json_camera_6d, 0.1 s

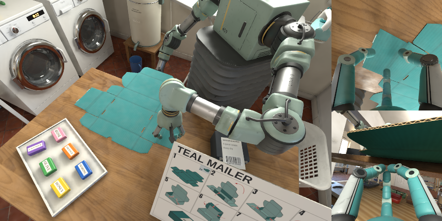R -40 -136 952, 13 34 -93, -94 34 -1, 5, tips 0 -11 147, 9 5 146, -9 5 146. L 9 88 681, -5 58 81, -82 43 -36, 55, tips 0 36 147, 31 -18 147, -31 -18 147. Base. Camera 1466, 5 -58 -81
{"right": {"position": [-0.040, -0.136, 0.952], "rotation": [-0.315, -0.878, -0.360, -0.941, 0.339, -0.006], "gripper": 0.005, "thumb": [0.000, -0.011, 0.147], "index": [0.009, 0.005, 0.146], "middle": [-0.009, 0.005, 0.146]}, "left": {"position": [0.009, 0.088, 0.681], "rotation": [0.564, 0.686, -0.460, -0.824, 0.434, -0.364], "gripper": 0.055, "thumb": [0.000, 0.036, 0.147], "index": [0.031, -0.018, 0.147], "middle": [-0.031, -0.018, 0.147]}, "base": [0.000, 0.000, 0.000]}

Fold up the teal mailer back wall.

{"right": {"position": [-0.040, -0.136, 0.953], "rotation": [-0.314, -0.878, -0.361, -0.941, 0.339, -0.005], "gripper": 0.006, "thumb": [0.000, -0.011, 0.146], "index": [0.010, 0.005, 0.147], "middle": [-0.010, 0.005, 0.147]}, "left": {"position": [0.009, 0.102, 0.696], "rotation": [0.564, 0.685, -0.460, -0.824, 0.434, -0.364], "gripper": 0.055, "thumb": [0.000, 0.036, 0.147], "index": [0.031, -0.018, 0.147], "middle": [-0.031, -0.018, 0.147]}, "base": [0.000, 0.000, 0.000]}
